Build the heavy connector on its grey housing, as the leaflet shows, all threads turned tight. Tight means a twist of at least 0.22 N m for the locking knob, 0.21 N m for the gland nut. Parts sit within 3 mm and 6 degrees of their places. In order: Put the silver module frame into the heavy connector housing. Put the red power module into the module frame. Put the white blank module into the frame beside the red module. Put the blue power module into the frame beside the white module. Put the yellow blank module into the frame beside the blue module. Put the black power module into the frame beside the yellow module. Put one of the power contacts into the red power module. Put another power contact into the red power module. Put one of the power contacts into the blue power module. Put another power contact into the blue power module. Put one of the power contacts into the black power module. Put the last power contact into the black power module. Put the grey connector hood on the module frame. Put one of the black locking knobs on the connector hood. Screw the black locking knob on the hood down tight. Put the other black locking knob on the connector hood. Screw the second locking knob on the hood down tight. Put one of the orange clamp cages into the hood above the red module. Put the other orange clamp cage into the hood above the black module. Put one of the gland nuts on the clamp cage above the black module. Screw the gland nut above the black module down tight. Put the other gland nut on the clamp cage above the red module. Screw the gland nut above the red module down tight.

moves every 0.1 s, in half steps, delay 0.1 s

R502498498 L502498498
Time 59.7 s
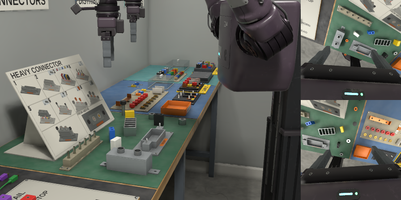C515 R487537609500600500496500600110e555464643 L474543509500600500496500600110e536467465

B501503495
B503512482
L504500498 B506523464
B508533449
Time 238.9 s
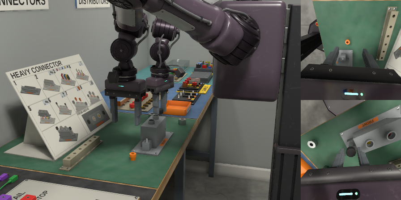C515 R512595557500600501458501409033e534487616 L486587502500600500407500537063e495490434

hold
R503498501
R503498501498500501500
hold
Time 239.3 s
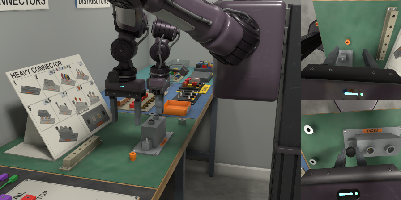C515 R512595557500600501475501403024e534486616 L486587502500600500407500537063e495490434

R503498501500500500500
hold
hold
R503498501500544500500e498504501
R503498501500586500500
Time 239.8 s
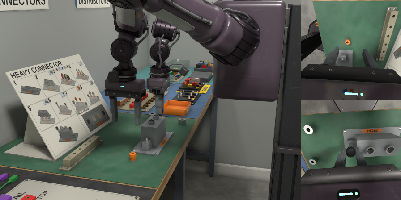C515 R512595557500600500462500407024e534487616 L486587502500600500407500537063e495490434

R503498501500600500500
R503498501500600500500e497516508
R503498501500600500500
R503498501500602500500
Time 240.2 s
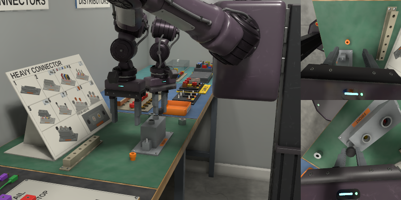C515 R512595557500600500409500459024e533491618 L486587502500600500407500537063e495490434

R503498501500602500500e497518508
R503498501500602500500
R503498501500602500500
R503498501500600500500e498516505
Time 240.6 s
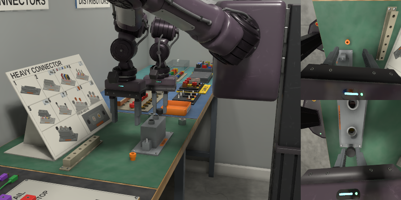C515 R512596557500600500403500526024e533494620 L486587502500600500407500537063e495490434

R503498501500600500500
R503498501500596500500
R502498499500560500500e499508503
R502500499500522500500
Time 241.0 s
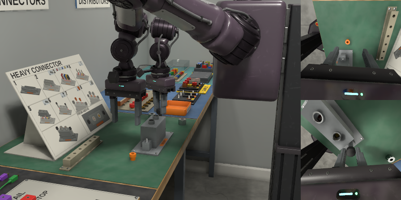C515 R512595557500600500443500582025e532498622 L486587502500600500407500537063e495490434

hold
hold
R502500499500548500500
R502500499500586500510e498512505
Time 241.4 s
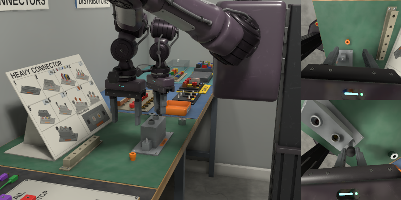C515 R512595557500600500450500587025e532497621 L486587502500600500407500537063e495490434

R503500501500562500509
R503500501500522500500
hold
hold
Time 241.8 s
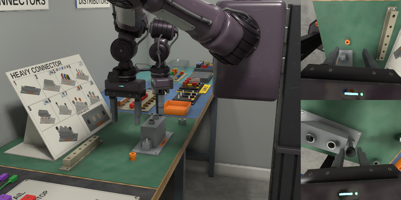C515 R512596557500600500485500599034e532499622 L486587502500600500407500537063e495490434

hold
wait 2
R503478501 L500490489
R500458504501500502507 L495480476
R488460526500496504500 L490482452
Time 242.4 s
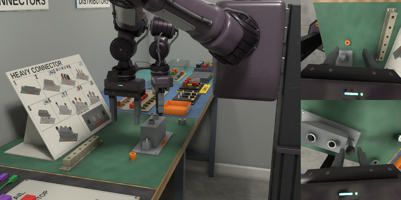C515 R512592557500600500485500599034e533498622 L485585501500600500407500537063e495490433

R474474555500488504500e546476532 L482490432
R457488578498482507500e557476536 L475498413
R444496590497480508500e556492541 L472504404
R438500594497478510500 L476508409
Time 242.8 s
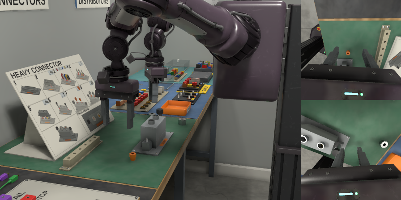C515 R502588573495600498473501596034e546493631 L480584481500600500407500537063e506496415

R435504593499478509500 L478510421
R430506591499478509500 L485508437
R427508588497478510500 L488506453e523518476
R423508583497478510500 L493504471e513508489
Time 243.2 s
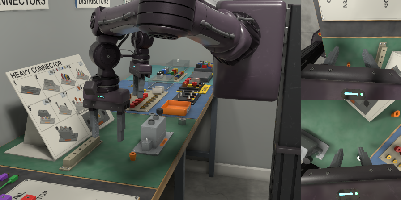C515 R488589591490599495459500591041e551496636 L476586468501600501407500537063e513503407

R420510578497478510500 L498502484e503504497
R416510573495478508500 L499500492
R412510568495478508500
R411510564495478508500
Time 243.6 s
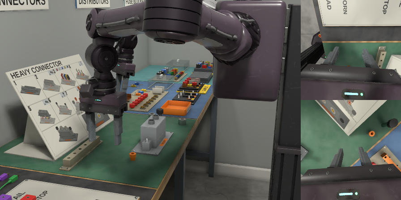C515 R470591608485598489445501583041e549499636 L475587465500600500407500537063e515505405

R411510558495478508500
R416508549497480508500
R428508540497484508500e436538456
R444506528498488505500e446538459
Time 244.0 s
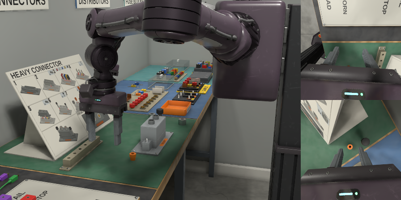C515 R448594621482597482431501573041e535506628 L475587465500600500407500537063e515505405

R458506520498490505500
R473500513
R487498505501496502500
R496498501
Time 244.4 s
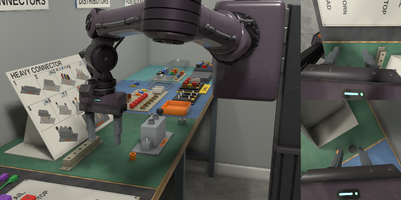C515 R441595624481596480427500569041e528509621 L475587465500600500407500537063e515505405

hold
hold
R503514503498504501500
R503528503498506501500
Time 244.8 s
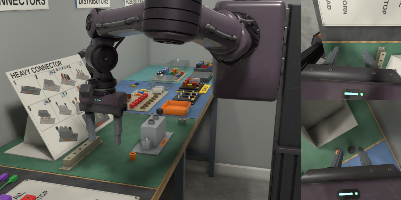C515 R441595624481596480427500569041e528510621 L475587465500600500407500537063e515505405

R503538503500504500500
R503538501
R504526499
R504510500
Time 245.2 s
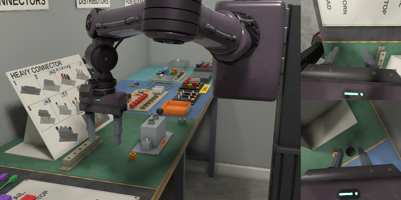C515 R441604625481596480429500570041e527515621 L475587465500600500407500537063e515505405

R504500500
hold
hold
R503498501500500500460
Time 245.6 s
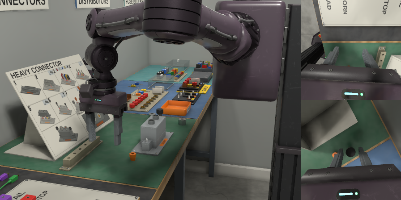C515 R441604625481596481429500570041e527515621 L475587465500600500407500537063e515505405

hold
R504500499
hold
hold
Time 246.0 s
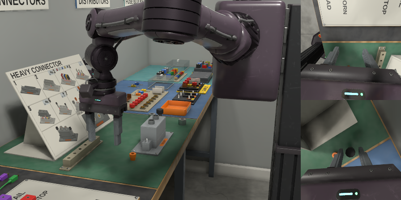C515 R441604625481596481429500570041e527515621 L475587465500600500407500537063e515505405

hold
R504498500
hold
hold
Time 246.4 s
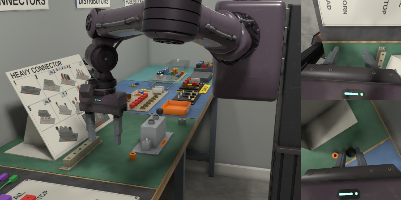C515 R441604625481596481429500570024e527515621 L475587465500600500407500537063e515505405

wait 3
R504480500
R504460500
R504442499
R506432498
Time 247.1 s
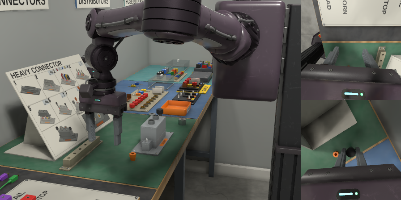C515 R441600625481596481429500570024e528513621 L475587465500600500407500537063e515505405

R505426496
R508422493
R513412484
R520400473e517442494
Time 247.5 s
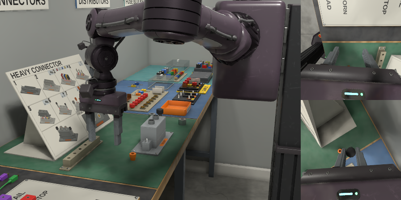C515 R441584624481596481429500570024e529505621 L475587465500600500407500537063e515505405

R527400460
R534408449
R538420436
R543430428
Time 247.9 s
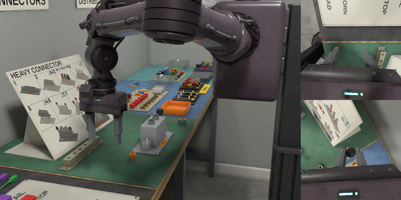C515 R446563616480596481429500571024e536492623 L475587465500600500407500537063e515505405

R547442422
R550450417e530464499
R552462412e529464497
R555470408
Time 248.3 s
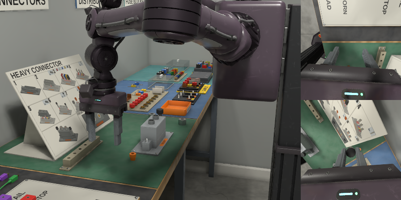C515 R455550599480596481429500571024e544484625 L475587465500600500407500537063e515505405

R556480406
R556488406e509486495
R554496406e508478486
R555502404500498500500e499484487
